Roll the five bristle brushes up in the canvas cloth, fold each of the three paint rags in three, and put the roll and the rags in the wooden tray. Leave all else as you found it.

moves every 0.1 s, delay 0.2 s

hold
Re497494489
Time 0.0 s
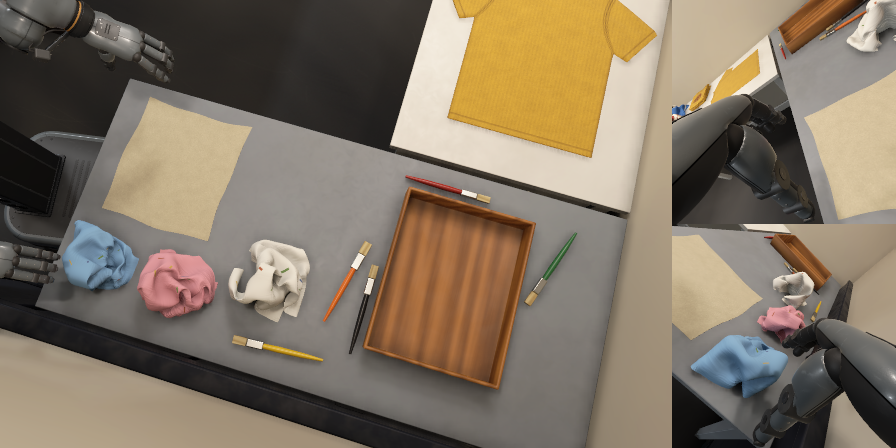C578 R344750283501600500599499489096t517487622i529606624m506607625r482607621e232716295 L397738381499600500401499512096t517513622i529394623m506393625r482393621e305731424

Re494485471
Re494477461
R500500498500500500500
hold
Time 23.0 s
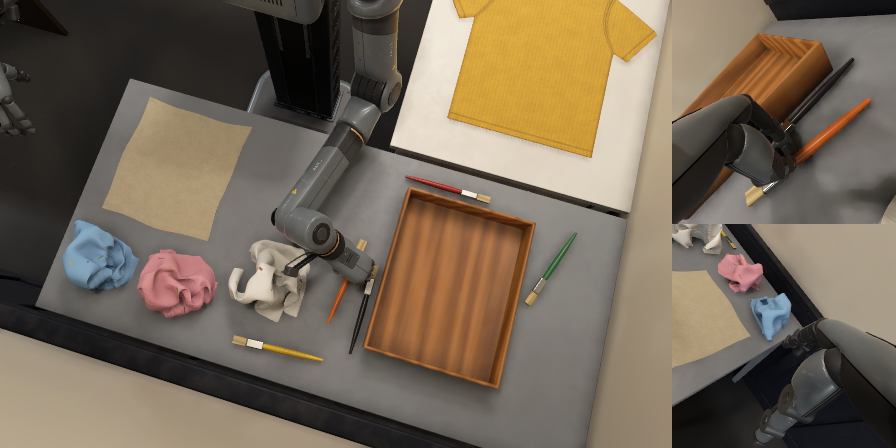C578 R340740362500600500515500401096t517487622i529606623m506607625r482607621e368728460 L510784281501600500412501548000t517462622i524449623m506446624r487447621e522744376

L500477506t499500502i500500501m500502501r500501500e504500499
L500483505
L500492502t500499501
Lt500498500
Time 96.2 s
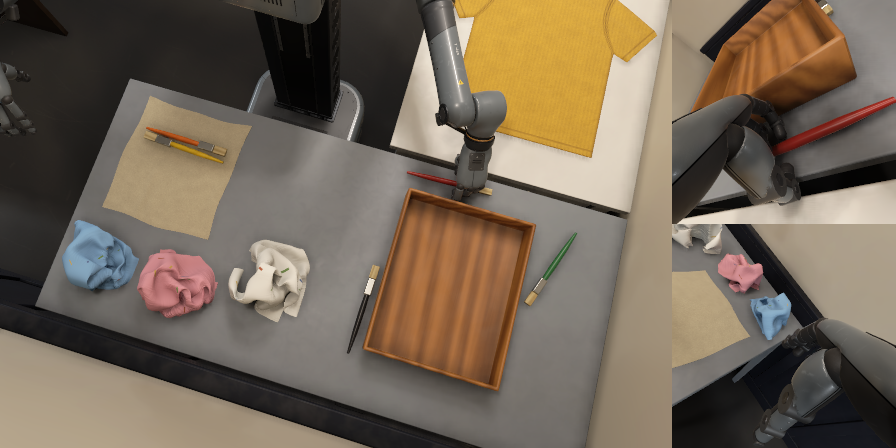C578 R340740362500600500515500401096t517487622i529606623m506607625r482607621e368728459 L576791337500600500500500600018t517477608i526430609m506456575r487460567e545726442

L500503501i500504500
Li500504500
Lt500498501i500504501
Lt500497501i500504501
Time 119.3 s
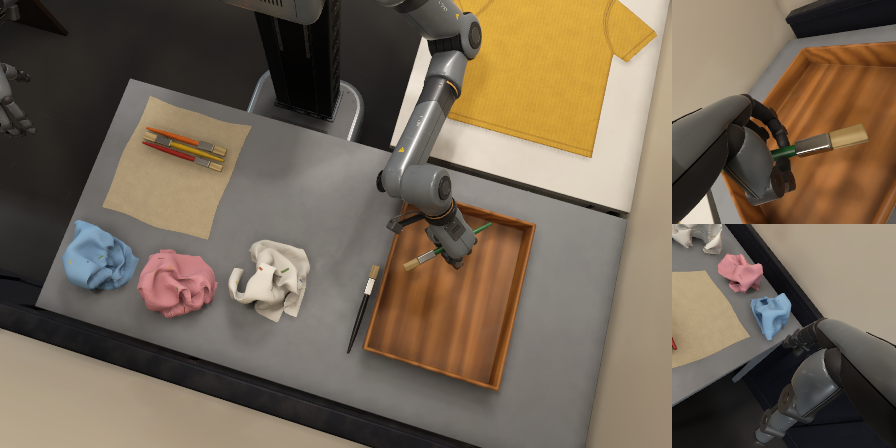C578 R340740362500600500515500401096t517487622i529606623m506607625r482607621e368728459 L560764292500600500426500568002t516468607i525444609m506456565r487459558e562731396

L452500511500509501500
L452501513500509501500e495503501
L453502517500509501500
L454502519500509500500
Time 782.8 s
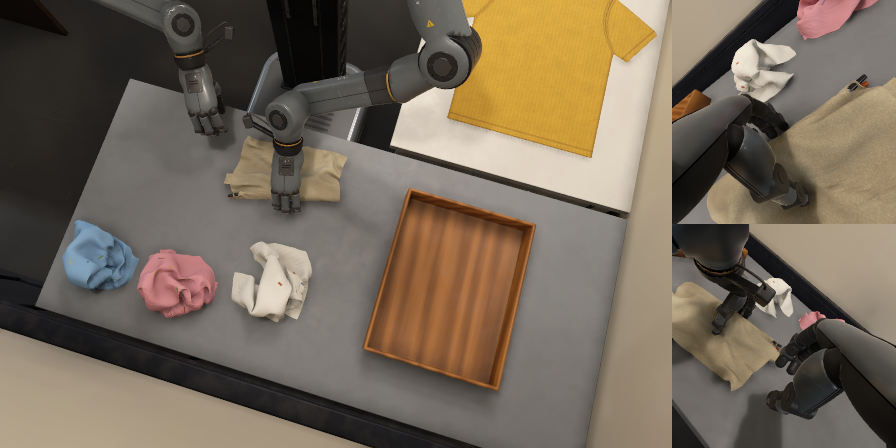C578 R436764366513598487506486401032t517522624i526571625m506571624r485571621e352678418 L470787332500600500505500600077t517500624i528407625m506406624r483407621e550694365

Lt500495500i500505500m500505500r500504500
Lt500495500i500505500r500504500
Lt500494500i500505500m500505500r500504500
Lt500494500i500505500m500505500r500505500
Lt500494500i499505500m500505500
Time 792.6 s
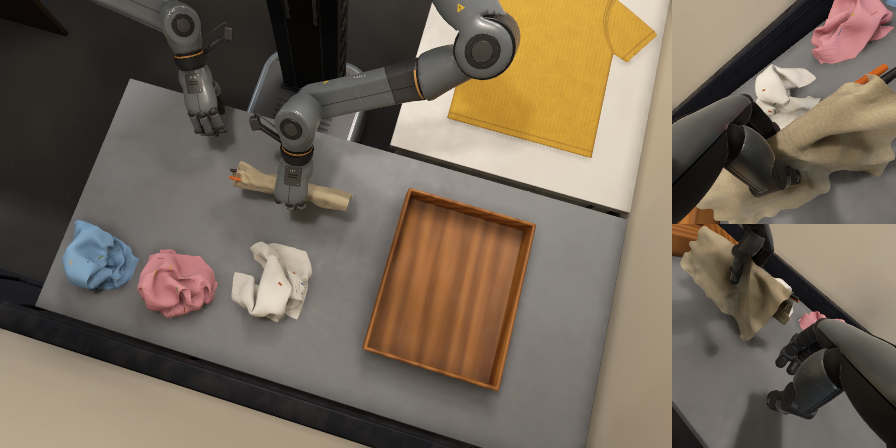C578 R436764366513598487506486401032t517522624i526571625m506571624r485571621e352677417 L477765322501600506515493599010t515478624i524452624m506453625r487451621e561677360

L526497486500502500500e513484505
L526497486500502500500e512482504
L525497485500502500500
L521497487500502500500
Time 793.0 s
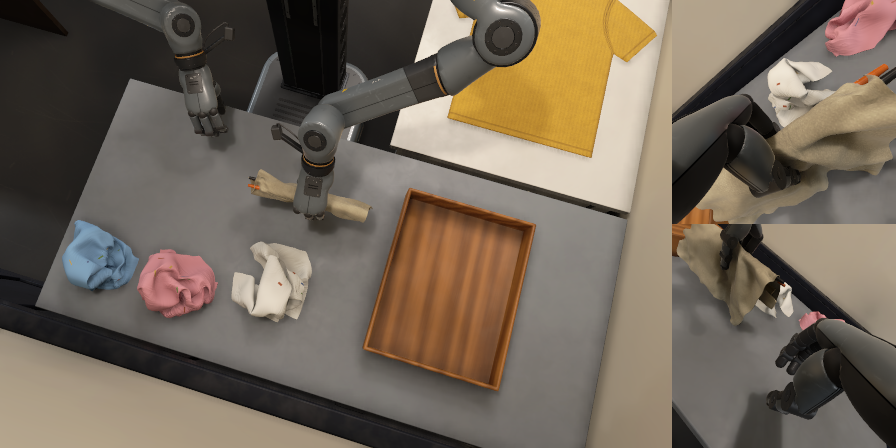C578 R436763366513598487506486401032t517522624i526571625m506571624r485571621e352677417 L487764316501600507518493598010t515478624i524452624m506453625r487451621e567670362

L516497491500502500500
L509498495
L503500498
L501501501
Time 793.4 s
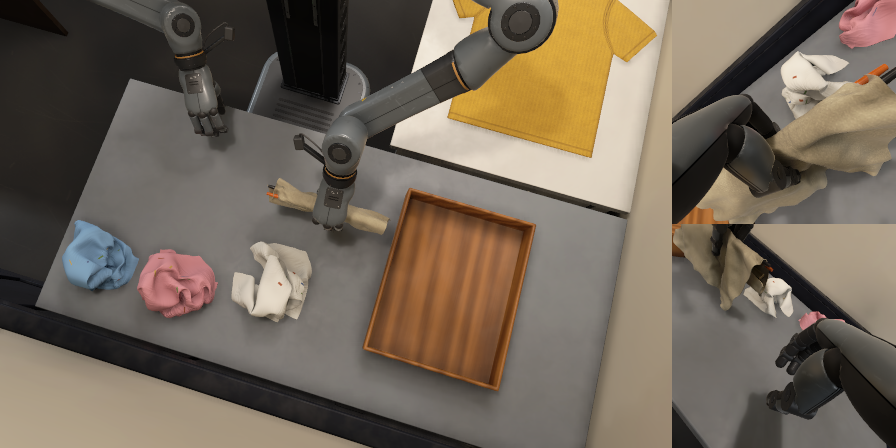C578 R436764366513598487506486401032t517522624i526571625m506571624r485571621e352677417 L497763310502600507521493597010t515478624i524452624m506453625r487451621e571665364

L500503503
L501506504501500500500
L502509506502500500500
L502510508502500499500
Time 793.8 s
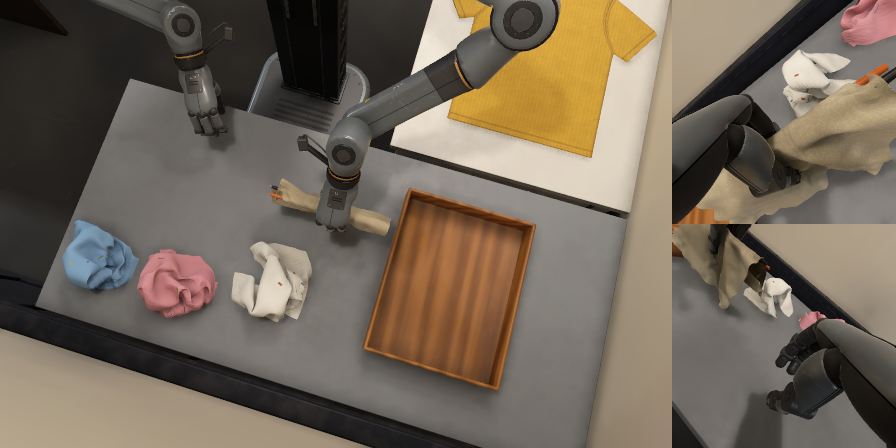C578 R436764366513598487506486401032t517522624i526571625m506571624r485571621e352677417 L498763310502600507522493597010t515478624i524452624m506453625r487451621e572665365

L502509509
L502508509502500500500
L503508509502500500500
L503508509502500500500
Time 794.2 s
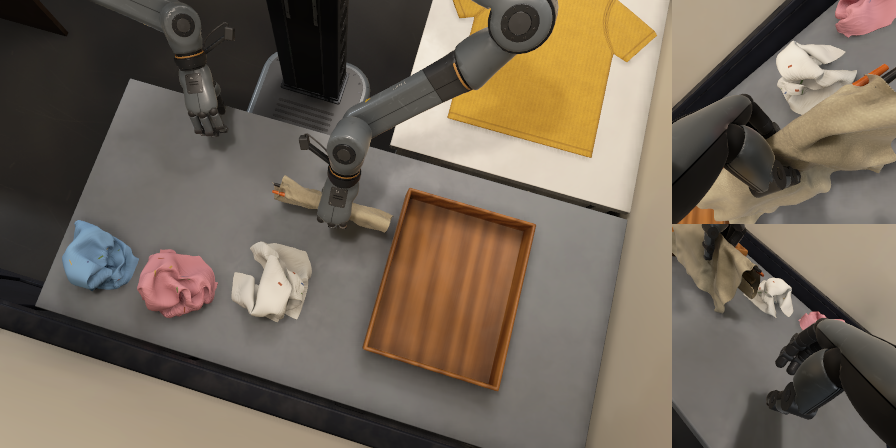C578 R436764366513598487506486401032t517522624i526571625m506571624r485571621e352677417 L499768314502600509522491597010t515478624i524452624m506453625r487451621e572667365

L503508509
L503508509502500499500
L503508509
L503508509502500500500
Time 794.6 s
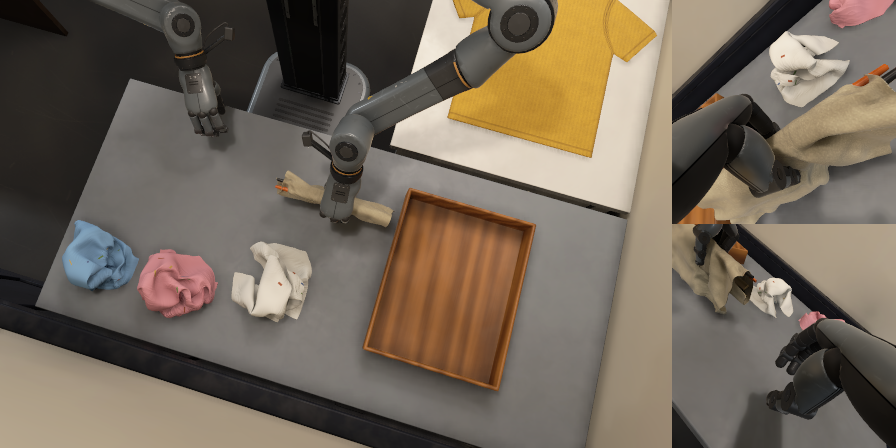C578 R436764366513598487506486401032t517522624i526571625m506571624r485571621e352677417 L500771317502599512522488597010t515478624i524452624m506453625r487451621e572668366

L503508509502500500500
L502506507
L501504505
hold
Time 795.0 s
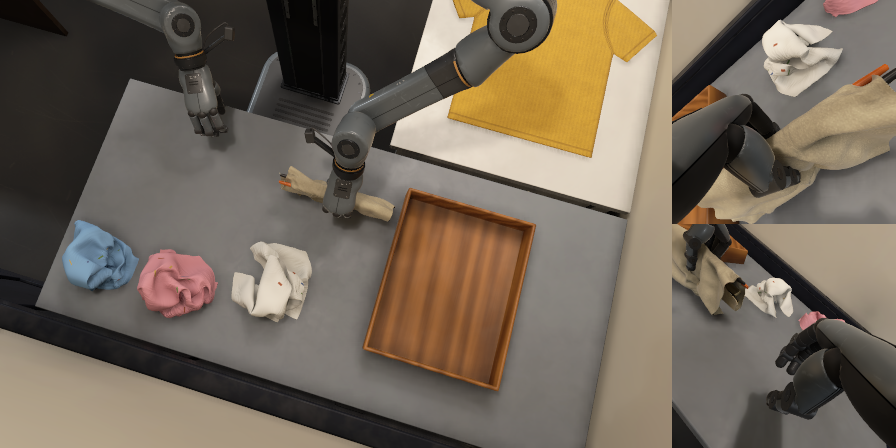C578 R436764366513598487506486401032t517522624i526571625m506571624r485571621e352677417 L501775322503599515521485596010t515478624i524452624m506453625r487451621e572670367

hold
hold
hold
hold
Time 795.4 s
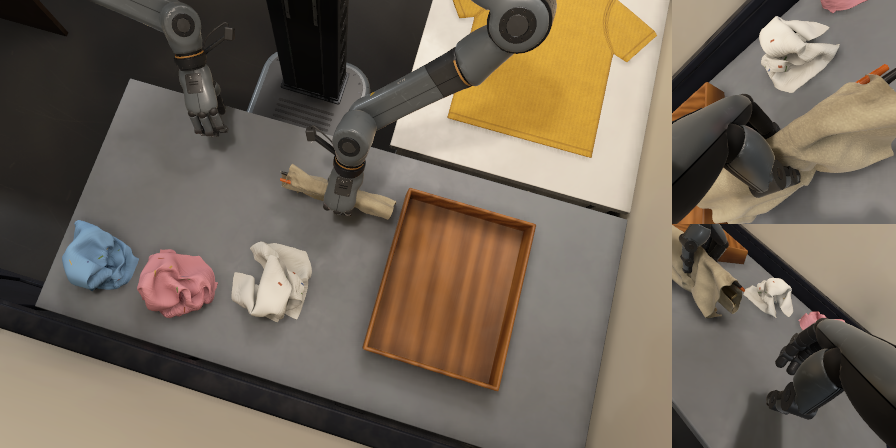C578 R436764366513598487506486401032t517522624i526571625m506571624r485571621e352677417 L501776323503599515522485596010t515478624i524452624m506453625r487451621e573670368

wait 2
L501500502501500500500
L501501504
L502502506501500499500
L502503508502500499500e500498499
L502504509e500498499
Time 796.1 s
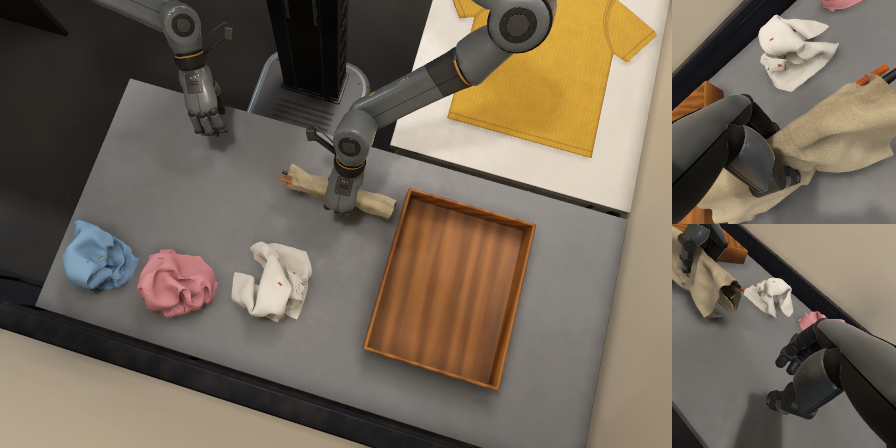C578 R436764366513598487506486401032t517522624i526571625m506571624r485571621e352677417 L502776324503599516521484596010t515478624i524452624m506453625r487451621e573670368

L502504509502500500500
L503505509
L503505508502500499500
L503506508502500499500
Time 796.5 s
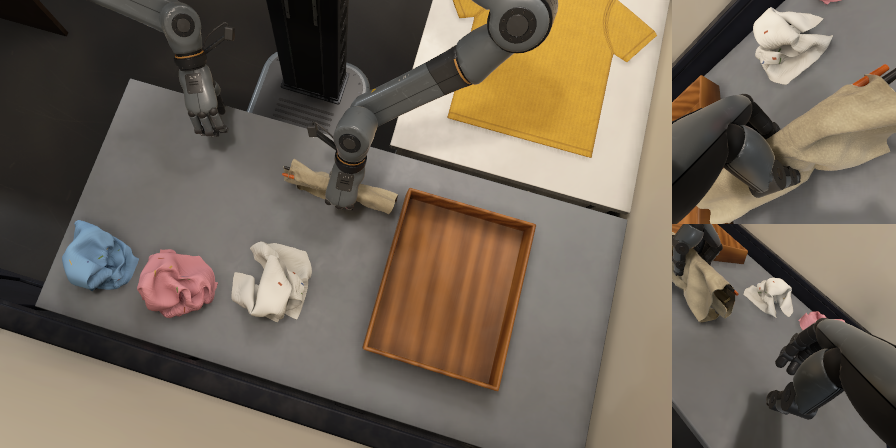C578 R436764366513598487506486401032t517522624i526571625m506571624r485571621e352677417 L502778327504598518521482596010t515478624i524452624m506453625r487451621e573670368

L502506507502500500500
L502507507502500500500
L502506508502500499500
L502506508502500499500
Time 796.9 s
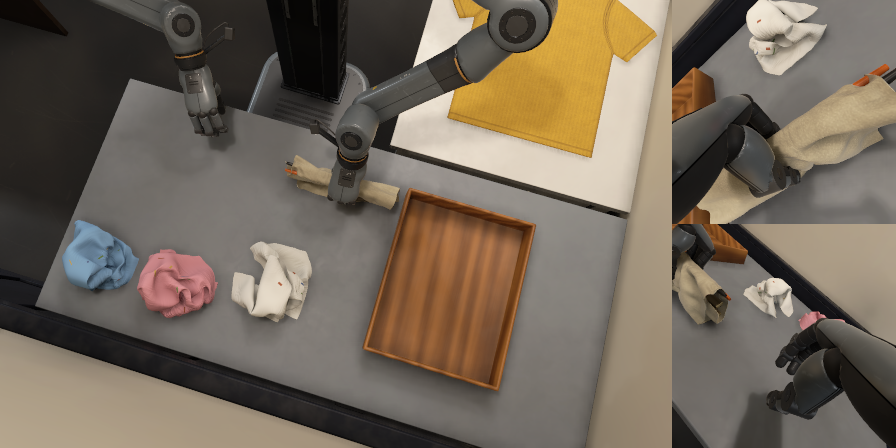C578 R436764366513598487506486401032t517522624i526571625m506571624r485571621e352677417 L504781331505598521521478595010t515478624i524452624m506452625r487451621e573671369

L502506507502500500500
L502505506502500500500
L501503504
hold
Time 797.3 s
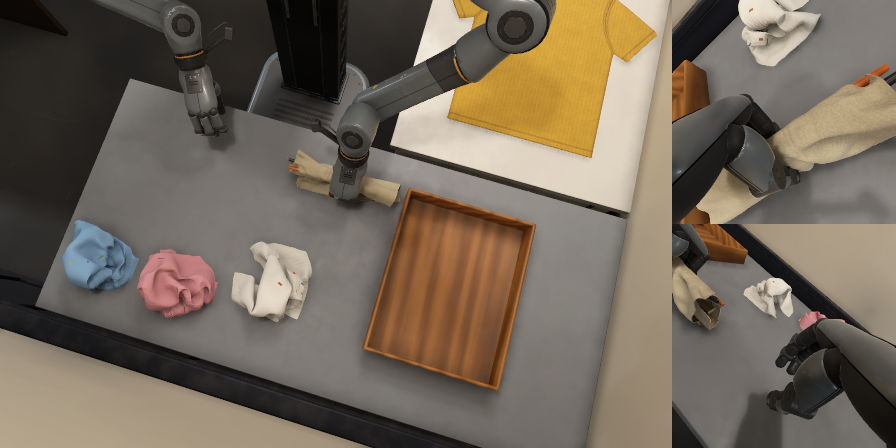C578 R436764366513598487506486401032t517522624i526571625m506571624r485571621e352677417 L505783334506597524521476595010t515478624i524452624m506452625r487451621e573672369

L500500500
hold
hold
hold
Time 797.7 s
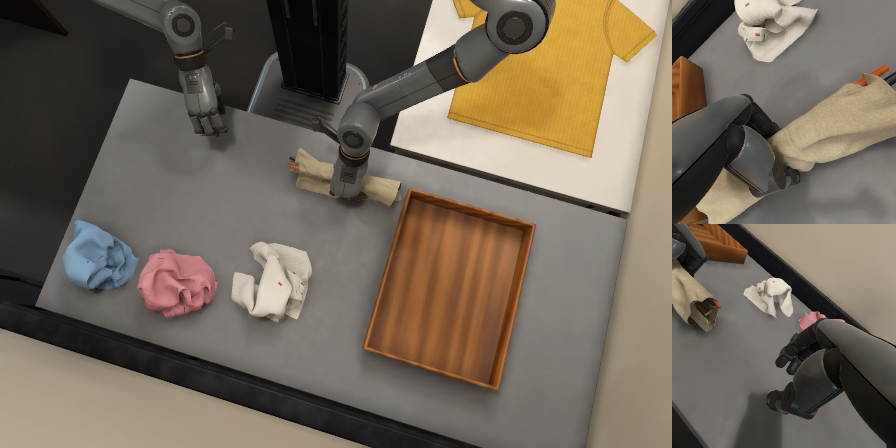C578 R436764366513598487506486401032t517522624i526571625m506571624r485571621e352677417 L505785335506597525521474594010t515478624i524452624m506452625r487451621e573673369

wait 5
L500500500
L500501500
L500502501
L501502501499500500500
L500502501
L500501501
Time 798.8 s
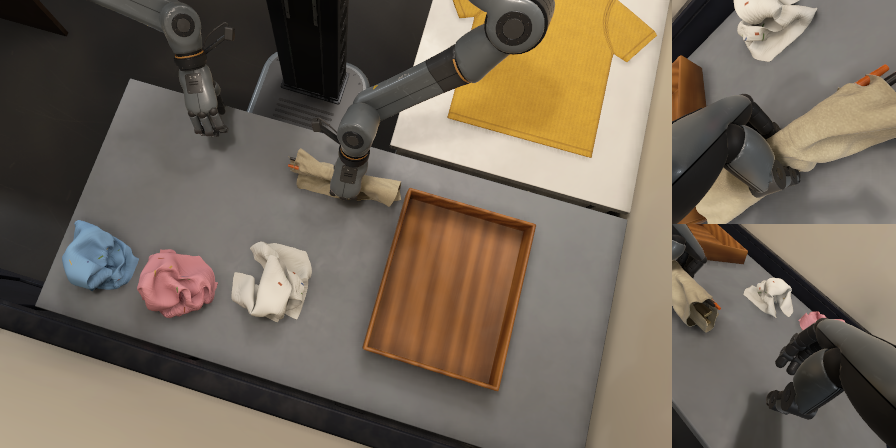C578 R436764366513598487506486401032t517522624i526571625m506571624r485571621e352677417 L505785335506597525521475594010t515478624i524452624m506452625r487451621e573673369

hold
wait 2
L500500501499500500500t503483497i500506498m500501498r500498500
Lt502494499i501490502m500492499r499491501
L500500501499500501500t502507500i502474502m500470502r498473501
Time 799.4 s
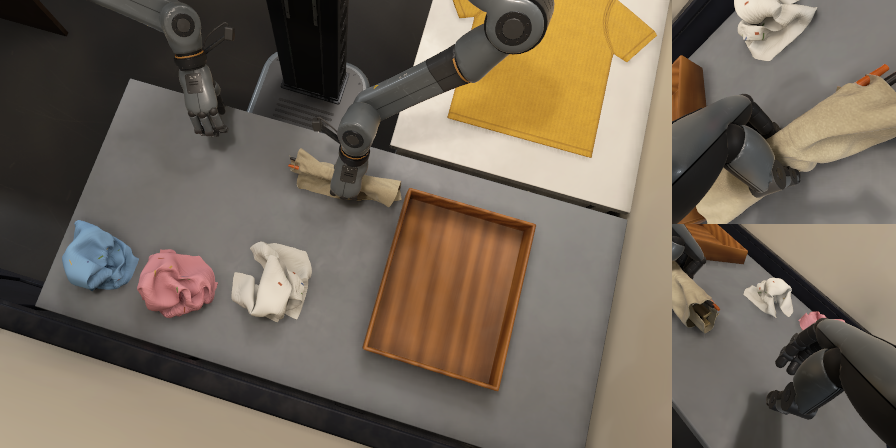C578 R436764366513598487506486401032t517522624i526571625m506571624r485571621e352677417 L505786335506597524521475595010t515478624i524452624m506452625r487451621e573674370

L501500501498500501500t502513500i503468500m500465501r497470501
L501500501497500501500i503473498m500475499r498480499
L501502500497500500500i502477496m500484498r499490498
L501502498497500500500i502484497m500490499r500496498
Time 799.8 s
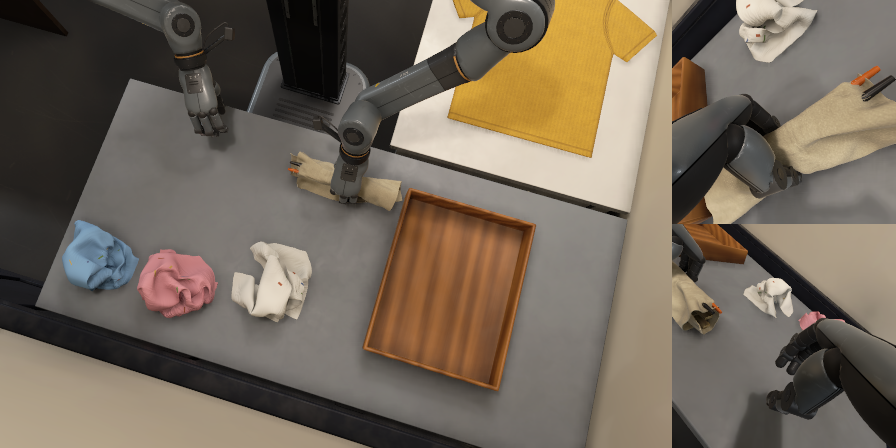C578 R436763366513598487506486401032t517522624i526571625m506571624r485571621e352677417 L505785336505598522521478595034t517482624i525434626m506430626r485428623e573674371

L500502497497500501500i501487498
L500502497497500501500m500495500r500499500
L500501498496500501500i500498500
L500501498496500501500i500501501m500497501
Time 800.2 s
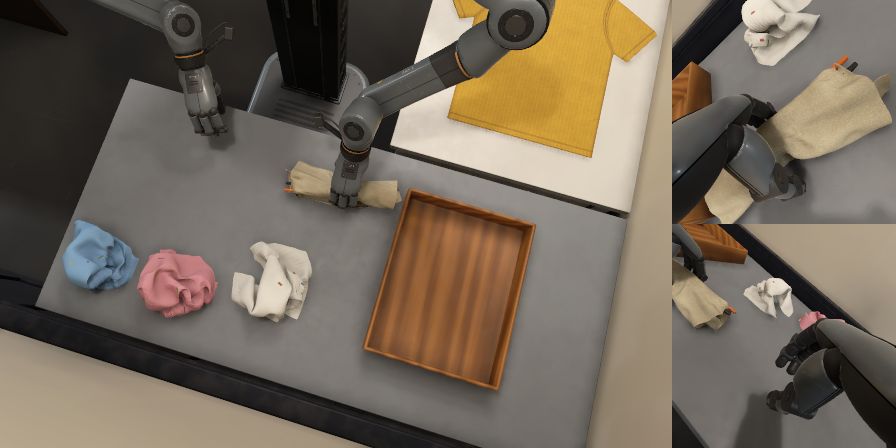C578 R436764366513598487506486401032t517522624i526571625m506571624r485571621e352677417 L505786335504599517522483596060t517490623i528411622m506415624r484417621e574675372

L499500497497500501500i499506502m500499501
L499500497497500501500i499508502m500501501
L499500497497500501500
L499500498498500500500i500504501m500503500
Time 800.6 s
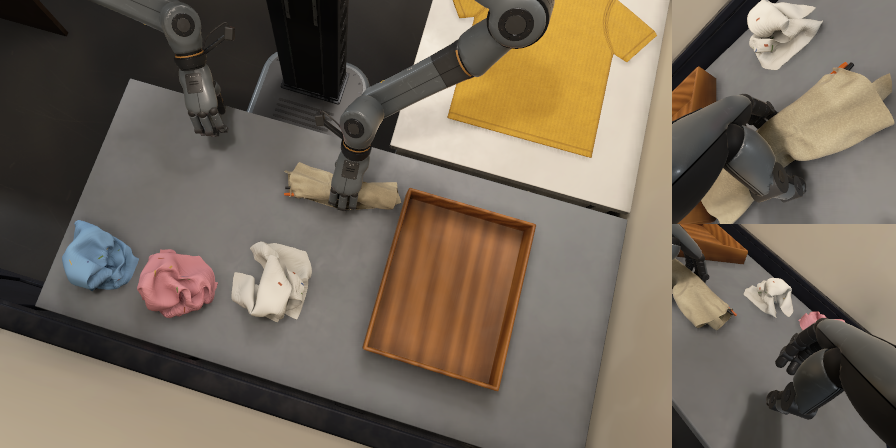C578 R436763366513598487506486401032t517522624i526571625m506571624r485571621e352677417 L505786334503599512522488597062t517490623i528409623m506413624r484417621e575676374

L500500498498500500500m500503500
L500499498498500501500i500502500
L499499498498500501500i500501500
L500500497498500500500
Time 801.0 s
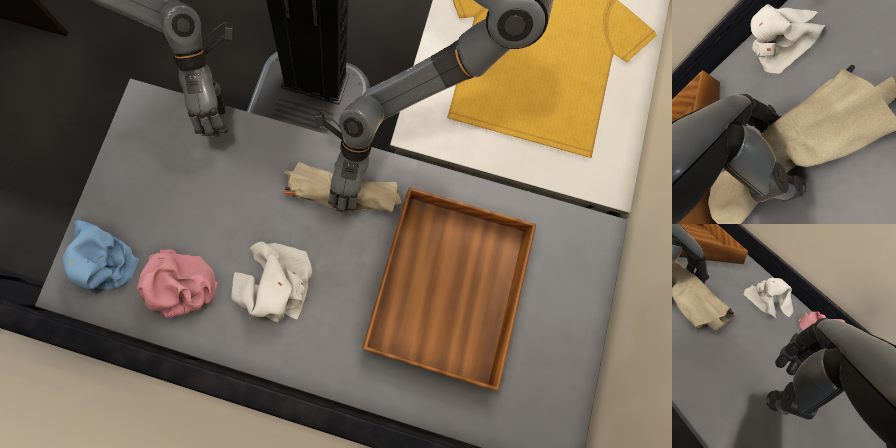C578 R436763366513598487506486401032t517522624i526571625m506571624r485571621e352677417 L505786333502600508522492597058t517490623i527417625m506415624r484417621e575677375

L500500498498500500500
L499500498
L499500498499500500500
hold
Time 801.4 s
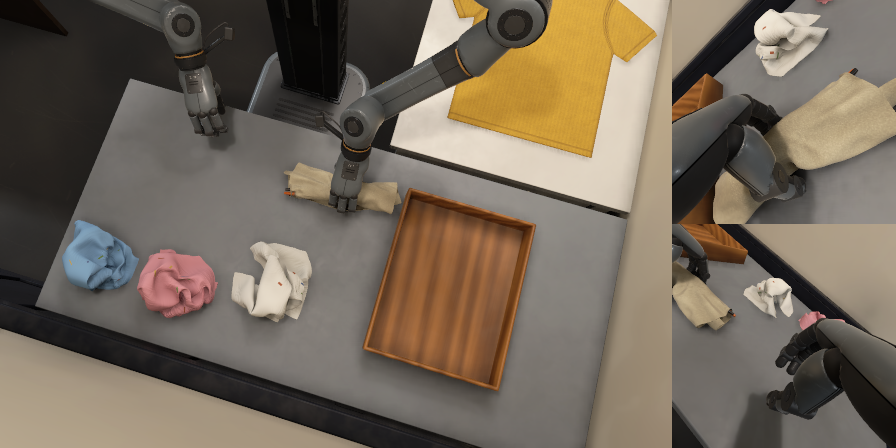C578 R436763366513598487506486401032t517522624i526571625m506571624r485571621e352677417 L505786332501600505522495597057t517490623i527417625m506416625r484417621e575678375

hold
hold
hold
L500499499499500500500t500505500i501494500m500495500r499494500
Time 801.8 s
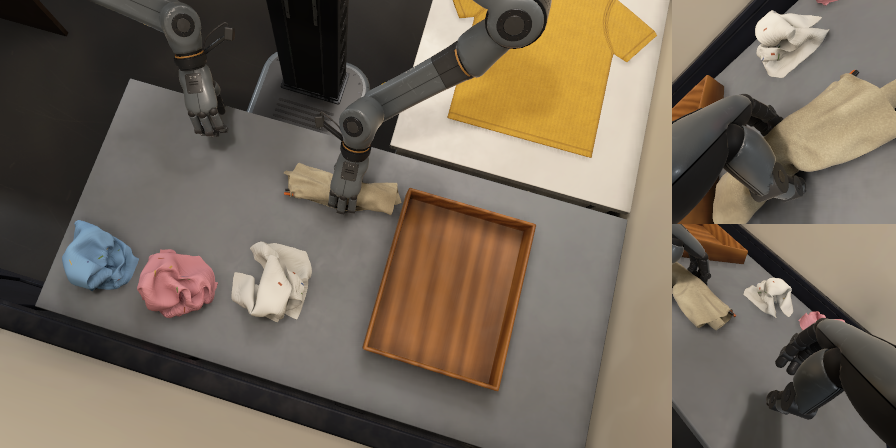C578 R436764366513598487506486401032t517522624i526571625m506571624r485571621e352677417 L504786331501600504522496598057t517490623i527417625m506416625r484417621e575678375

Lt500509500i501491500m500491500r499491500
L500499500499500501500t500508500
L500499500m500496500
L500499499499500500500
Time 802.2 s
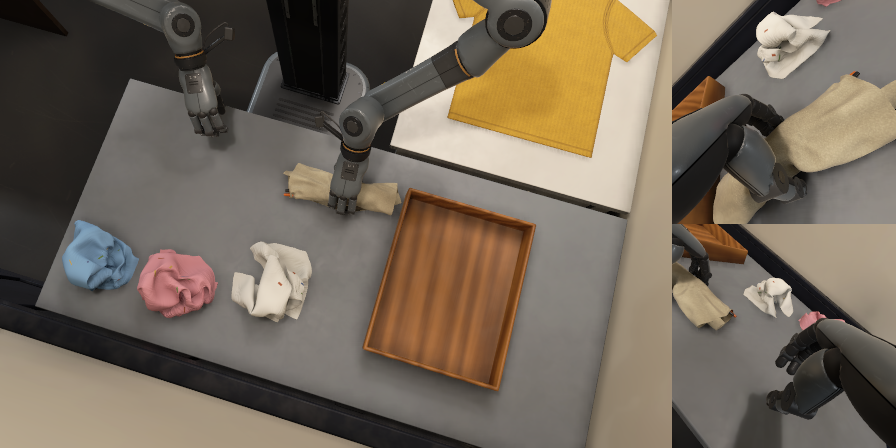C578 R436764366513598487506486401032t517522624i526571625m506571624r485571621e352677417 L504785331501600503522497598066t517494624i527412625m506412625r484412621e575678375

L499498499498500500500
L499497499e500498498
L500495499e501495497
L500490499e503493499
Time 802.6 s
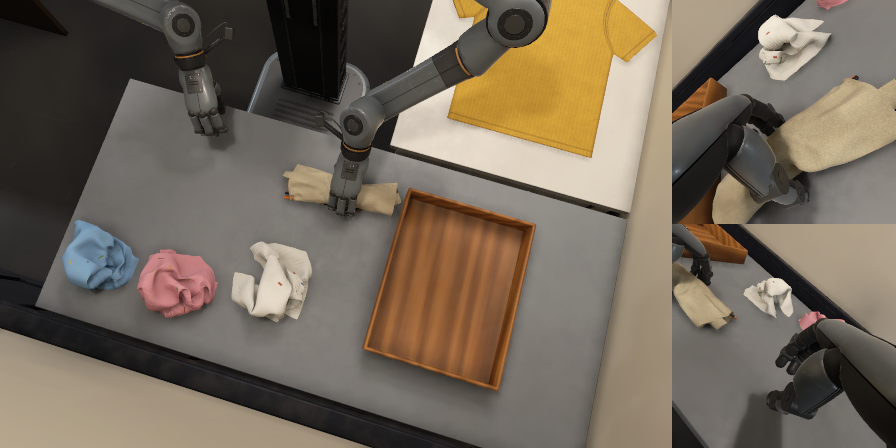C578 R436764366513598487506486401032t517522624i526571625m506571624r485571621e352677417 L504785330500600501522499598074t517499624i528409625m506408625r483408621e575679376

L500487500e504491500
L500486500499500500500e504489499
L500485500
L496483500500500501500
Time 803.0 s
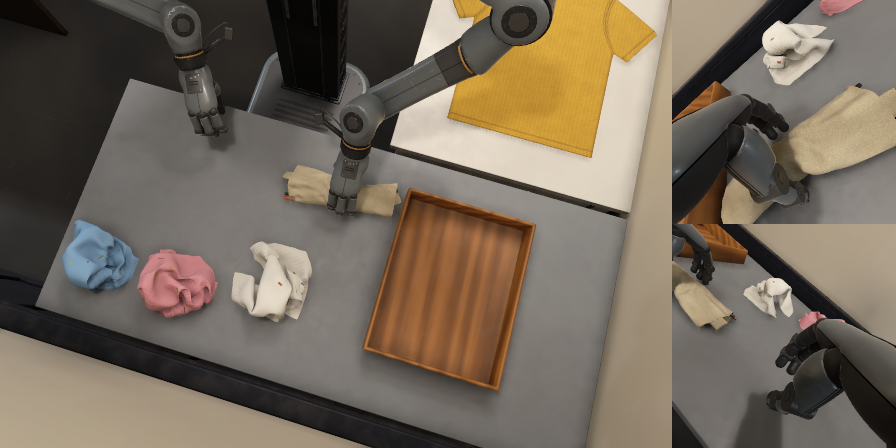C578 R436763366513598487506486401032t517522624i526571625m506571624r485571621e352677417 L504781330500600501522499598074t517499624i528409625m506408625r483408621e576676375

L494481498501501503500
L489478498501502504500
L485475497502503505500
L483473497502503506500
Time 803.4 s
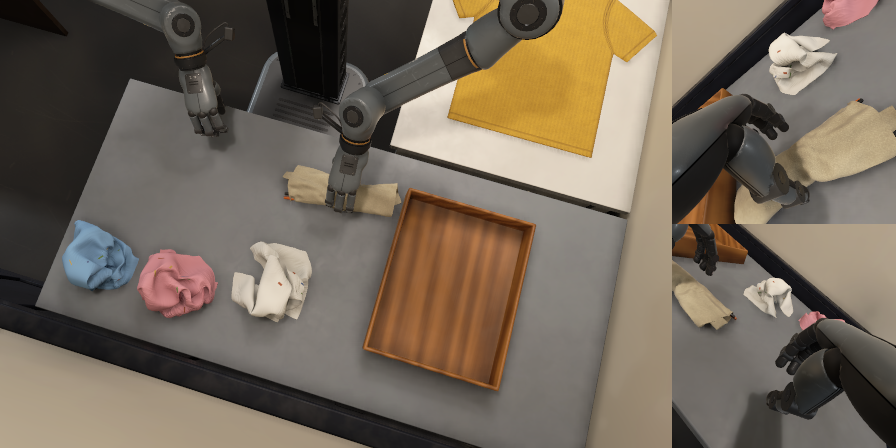C578 R436764366513598487506486401032t517522624i526571625m506571624r485571621e352677417 L503774330498600500522500597074t517499624i528409625m506408625r483408621e578671375

L484474497502503506500
L488481498501503505500
L491487499501502504500
L496493500
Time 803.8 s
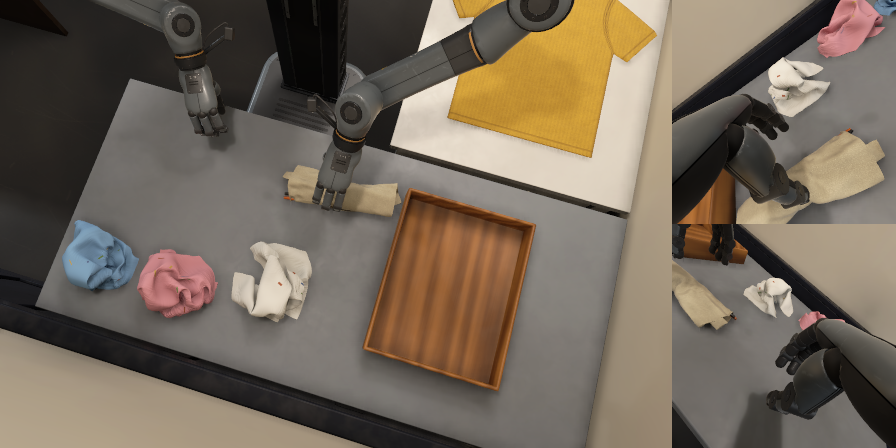C578 R436764366513598487506486401032t517522624i526571625m506571624r485571621e352677417 L496764329491600503526500597074t517499624i528409625m506408625r483408621e579665374

hold
L500500500
hold
L499500499t500497500i500503500m500503500r500503500
L497501497500497500500t500491500i499508500m500508500r501508500
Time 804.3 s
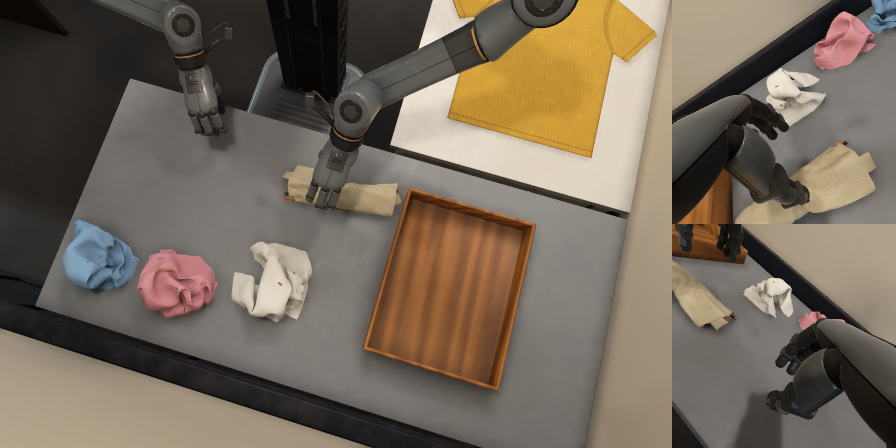C578 R436764366513598487506486401032t517522624i526571625m506571624r485571621e352677417 L493759328487599504528500596074t517499624i528409625m506408625r483408621e579663374

L494501495500493499500t500487500i499512500m500512500r501512500
L490502491500489498500t500488500i499512500m500512500r501512500e489512489
L486502488500486498500t500489500i499512500m500512500r501512500e485516486
L484502486500485498500t500490500i499511500m500511500r501511500e482519485
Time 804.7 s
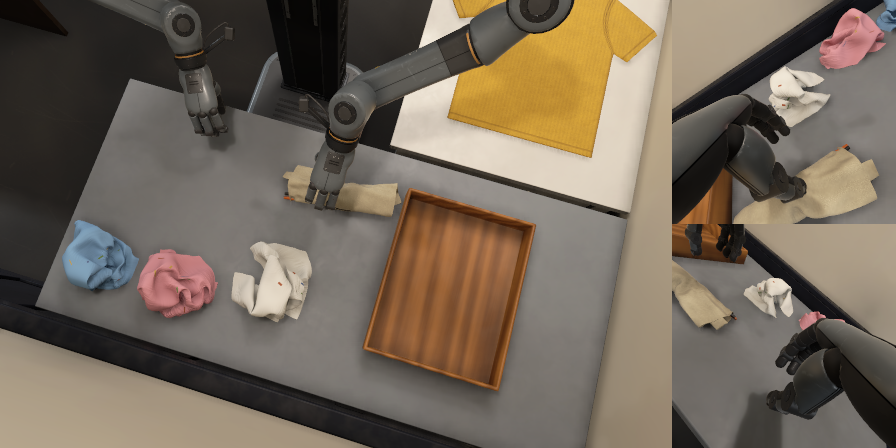C578 R436763366513598487506486401032t517522624i526571625m506571624r485571621e352677417 L492759327487599504523500597059t517491624i527416625m506415625r484416621e578665373

L484502486501484498500t500491500i499505500m500505500r500505500
L485502486501484498500t500498500i500504500m500504500r500504500
L485502486500484498500t500497500
L484502486500484498500t500496499i500505499m500503499
